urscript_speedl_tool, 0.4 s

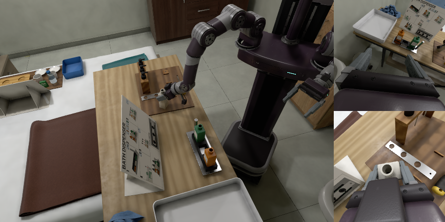R -96 958 939, -68 66 33, 44 0 90, 56. L 494 738 618, -72 55 -43, -52 0 85, 94. Base. Camera 1062, -5 76 65, 100 7 0

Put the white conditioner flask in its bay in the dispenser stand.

speedl(in_tool([0.121, -0.004, -0.111, 0.00, 0.00, 0.00]), a=5) # right
rq_move(120) # right
speedl(in_tool([0.000, 0.001, 0.001, 0.00, 0.00, 0.00]), a=5) # left
rq_move(0) # left
set_base([0.000, 0.000, 0.000])
